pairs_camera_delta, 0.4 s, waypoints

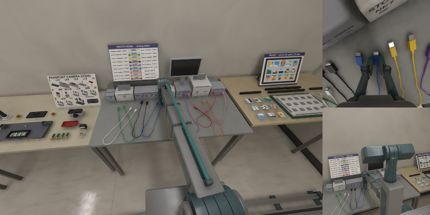R 10 -39 1107, 1 66 75, 95 23 -22, 16. Base. Camera 1659, 0 -68 -73

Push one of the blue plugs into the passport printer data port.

position x=+29 y=-39 z=-32 rotation rx=+0.0 ry=-2.6 rz=-2.8 grip=-16 | base forward=+0 left=+0 turn_left=+0.0
